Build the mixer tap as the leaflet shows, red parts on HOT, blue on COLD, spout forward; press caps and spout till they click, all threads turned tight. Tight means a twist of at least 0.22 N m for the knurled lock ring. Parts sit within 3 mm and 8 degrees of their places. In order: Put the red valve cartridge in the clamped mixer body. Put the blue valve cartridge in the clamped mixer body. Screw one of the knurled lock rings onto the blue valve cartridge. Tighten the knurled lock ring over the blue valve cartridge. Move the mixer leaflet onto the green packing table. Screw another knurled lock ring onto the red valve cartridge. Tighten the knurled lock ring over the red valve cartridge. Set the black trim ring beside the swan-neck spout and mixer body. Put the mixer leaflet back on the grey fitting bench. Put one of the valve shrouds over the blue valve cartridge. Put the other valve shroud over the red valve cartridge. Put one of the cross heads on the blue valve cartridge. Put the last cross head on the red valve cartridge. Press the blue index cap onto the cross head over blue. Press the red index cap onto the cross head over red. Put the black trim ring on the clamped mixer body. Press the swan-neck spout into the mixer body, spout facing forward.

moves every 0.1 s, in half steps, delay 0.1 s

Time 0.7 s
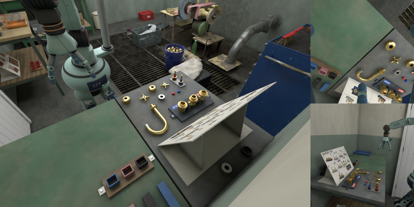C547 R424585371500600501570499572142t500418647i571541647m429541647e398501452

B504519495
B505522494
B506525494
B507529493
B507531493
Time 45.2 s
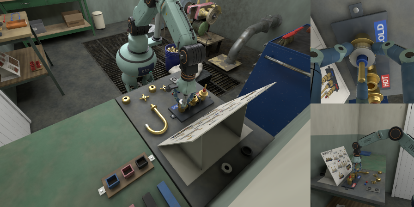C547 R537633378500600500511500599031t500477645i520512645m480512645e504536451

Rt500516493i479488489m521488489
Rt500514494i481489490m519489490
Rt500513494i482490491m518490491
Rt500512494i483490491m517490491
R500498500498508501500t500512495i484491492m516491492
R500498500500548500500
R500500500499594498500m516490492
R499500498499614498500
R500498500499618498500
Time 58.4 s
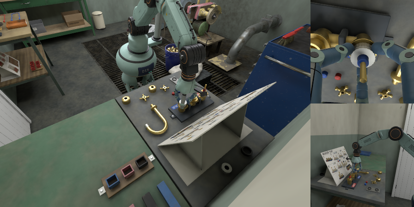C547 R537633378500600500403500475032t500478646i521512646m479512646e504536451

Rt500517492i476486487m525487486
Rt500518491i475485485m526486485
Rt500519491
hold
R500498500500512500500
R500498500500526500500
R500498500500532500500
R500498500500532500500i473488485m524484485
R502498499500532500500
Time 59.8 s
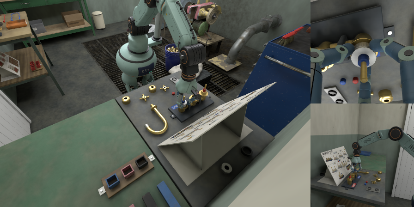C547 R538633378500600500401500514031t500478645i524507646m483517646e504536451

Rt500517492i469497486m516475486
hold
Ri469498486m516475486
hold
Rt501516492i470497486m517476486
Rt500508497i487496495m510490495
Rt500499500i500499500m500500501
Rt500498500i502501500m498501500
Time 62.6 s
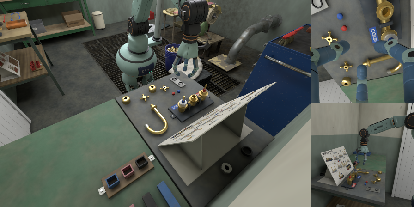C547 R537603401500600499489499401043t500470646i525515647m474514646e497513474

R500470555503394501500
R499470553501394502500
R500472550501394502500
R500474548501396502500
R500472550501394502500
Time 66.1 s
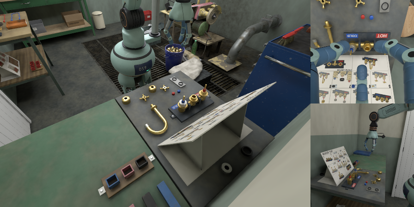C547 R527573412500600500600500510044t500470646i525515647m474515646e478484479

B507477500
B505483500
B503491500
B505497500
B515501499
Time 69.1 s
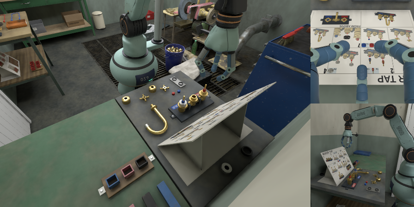C547 R554575354501600498599499510044t500470646i525515647m474515646e502499426

R556508418494500496500
R553508422
R543512435497500497500
R531520456
R514532478
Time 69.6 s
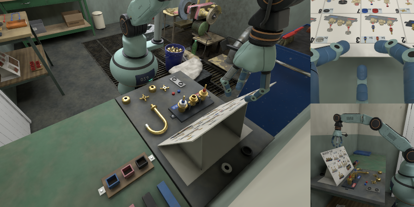C547 R568578334503600495599497511044t500470646i525515647m474515646e515523407

R503542497
R499540503
R497536503t500504500i495497500m504498500
R498522501
R500506500t500504500i495497500m504498500
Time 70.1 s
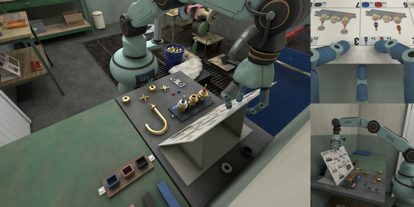C547 R570588331504600495599497511043t500471646i525514647m474514646e516526405

Rt500504500i495497499m504498500
Rt500504500i495497500m504498500
Rt500504500i495497500m504498500
Rt500504500i496498500m504498500
Rt500504500i495497499m504498500
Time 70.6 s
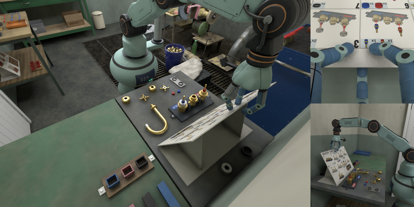C547 R570588331504600495599497511028t500477646i518510647m480511646e516526405

Rt500504500i494497499m504498500
Rt500504500m504498500
Rt500504500i495498500m504498500
Rt500504500i495498500m504498500
Rt500504500i494498500m504497500
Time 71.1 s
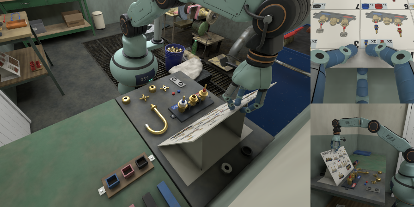C547 R570588332504600495599497511016t500483646i513506647m486508647e516526405

Rt500504500i493498499m505497500
Rt500504501i493498499m500500499
Rt500504500i492498498m500500499
Rt500505500i492498499
Rt500506499
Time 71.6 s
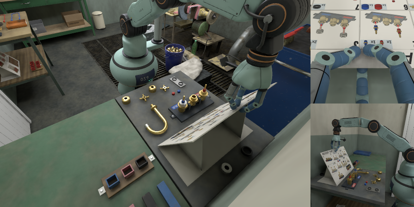C547 R570588332504600495599497511009t500489647i510503648m486508647e516526405

Rt500505500
Rt500503498i492498496m506497497
Rt500507495i486494491m513493493
Rt500512492i481491486m518489489
Rt500510494i483492489m516491491
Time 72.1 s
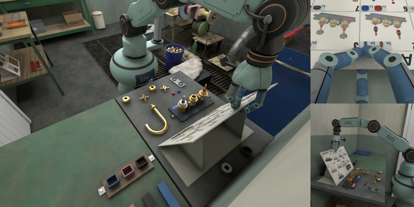C547 R570588332504600495599497511005t500493646i507502648m486508647e516526405

Rt500507496i486494491m513493493
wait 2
R490490511503498501500t500512493i480491487m519490489
R480480524505498502500t500516490i475488482m524487484
R475476533503500503500i475488481m524486484
R474476536t500518488i473486478m526485481
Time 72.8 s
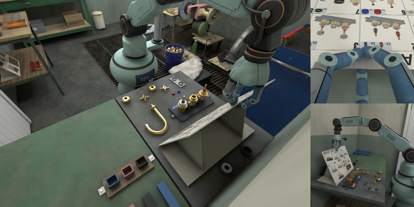C547 R567586335502600497599498511002t500494645i506502647m488507646e515523407

R473478538501500502500t500520486i470485474m528484478
R472480536t500523484i468483471m530483475
R473482538503500501500
R471484539t500522485
R472486536
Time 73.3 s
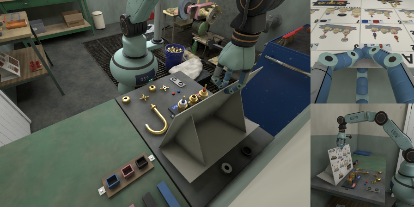C547 R559581345501600499599499511000t500495645i506502647m490506645e509509416

R474482536m528484477
R481468526501500502500
R489456516
R496456506
R498458501
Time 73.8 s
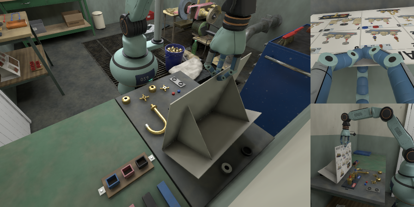C547 R554573352500600499599500511000t500495645i506502647m492505645e504501423

R500474500
hold
hold
hold
R497474503
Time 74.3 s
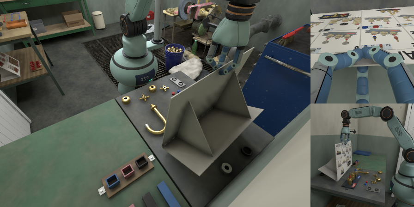C547 R554569352500600499599500511000t500495645i506502647m492505645e503501423

R495450504
R494432507
R492428506
R482426508
R468432507
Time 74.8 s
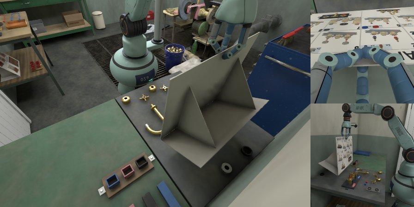C547 R553554353500600499599500511000t500495645i506502647m492505645e502500425

R447446508500510500500
R428460510502520499500
R413478510502522499500
R407492508500522500500
R411498507501524502500
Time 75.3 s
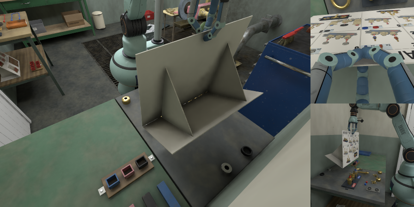C547 R535543355501600500600499498000t500495645i506502647m492506645e494493430

R412498508501528502500
R409498507500534500500
R407498508500536500500
R407498508501538502500
R412498508499538503500
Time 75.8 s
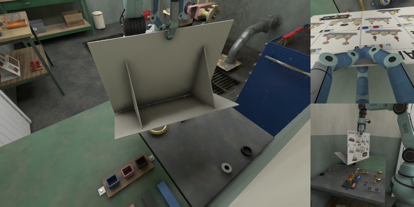C547 R510543357501600500595499468000t500495645i506502647m492506645e483487439

R420498507499536503500
R424498507500538500500
R426498506500538500500
R426498506501538502500
R429498507501538502500
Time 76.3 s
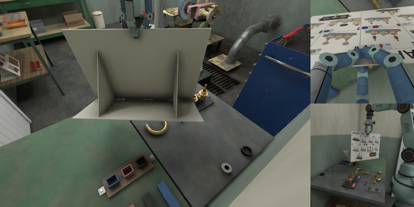C547 R488543359501600500578499437000t500495645i506502647m492506645e477484445

R429500507500538500500
R430498505498538501500
R433498506499538503500
R437498506501538502500
R441498504501538502500
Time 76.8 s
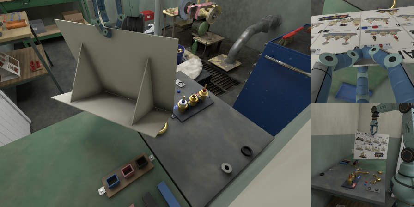C547 R469544361501600500550500414000t500495645i506502647m492506645e473484448

R441498504500538500500
R442502506498538501500
R448508506499538503500
R454514505501536502500
R460524503500530500500
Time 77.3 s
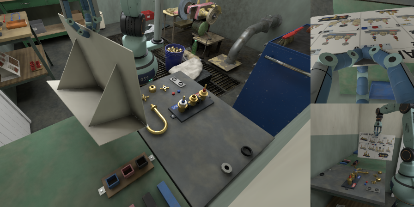C547 R454545362501600500516500401000t500495645i506502647m492506645e470484448

R466538502500522500500
R477554502
R486568502
R494574501499500503500
R497572499
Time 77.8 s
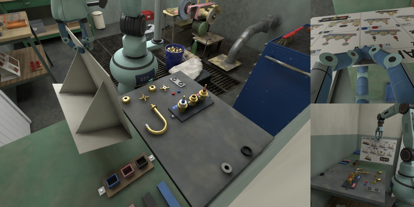C547 R447559362501600501503501400000t500495645i506502647m492506645e469484446

R500572500
R500566500
R501556502
R500546500t500517489i475487480m521487484
R502526499t500506497i491495495m508495496
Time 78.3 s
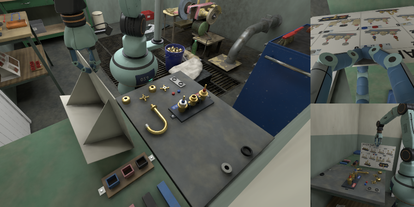C547 R447577362500600500503500400000t500495645i506502647m492506645e468485442

Rt500499500i501500500m499500500
R501500502t500497500i503502500m498502500
Rt500496500i503502500m497502500
hold
Rt500498500
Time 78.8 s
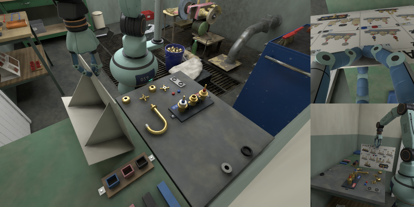C547 R447580362500600500503500400006t500491645i509504647m488508645e468485441

hold
R497500499m499500499
R485504491
R473508484
R467508480
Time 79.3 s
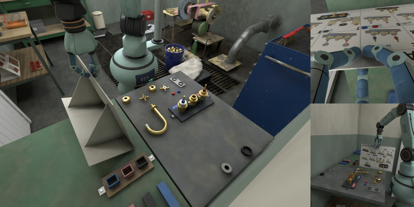C547 R445580361500600500503500400009t500490645i510504647m487509645e467486440

R467508480t500494500i508505499m495502500
R466510478t500486501i513508500m487506501
R468512481t500486501i512508500m485507501
R480506489m486507501
R494502496m491504500
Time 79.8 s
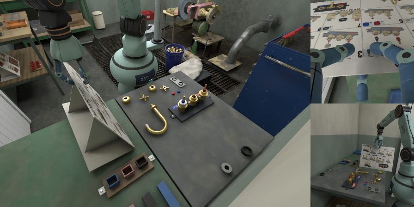C547 R436583356500600500503500400036t500477646i521511647m474515646e463489433

hold
Rm499500500
R497500499m502499500
R485504491m503498500
R473510484m505497500
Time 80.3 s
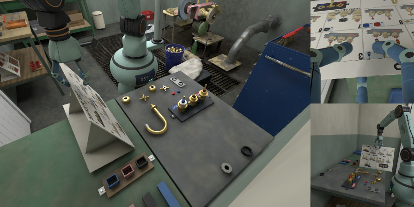C547 R435583355500600500503500400043t500475646i523513647m467519646e462489432

R467516480m505497500
R467518480m505496500
R470516483m505496500
R474514485
R483508490m504497500
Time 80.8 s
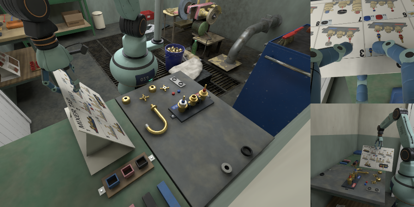C547 R427587350500600500503500400039t500475646i523513647m473515647e458493426

Rm503498499
hold
R503500501m500501500
Rt500495501i503502500m496503500
Rm495503500
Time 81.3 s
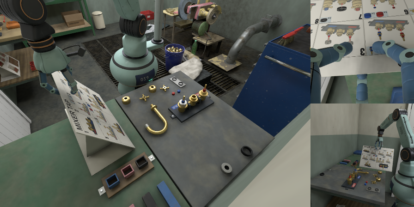C547 R425588349500600500503500400038t500475646i523513647m475514647e457494424

Rm495503500
Rm500500499
R500498500m503498500
R500478500
R502456499
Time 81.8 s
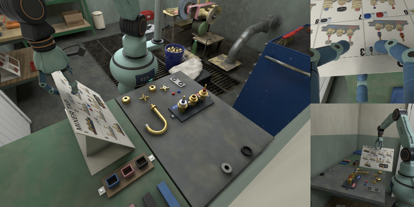C547 R426587349500600500503500400045t500470647i526515647m472516646e457494424

R514448496500498500500
R532454493499496498500m502499500
R562472481497492499500
R591492473496488500500
R612502466495486498500
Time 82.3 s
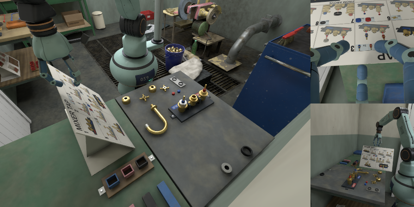C547 R435577346500600498508498400044t500470647i526515647m474515647e460492427

R618502465494484496500
R618504465495484498500
R621506466493484499500
R619510467492484497500
R619516467494484496500t500497500i503502500m497502500
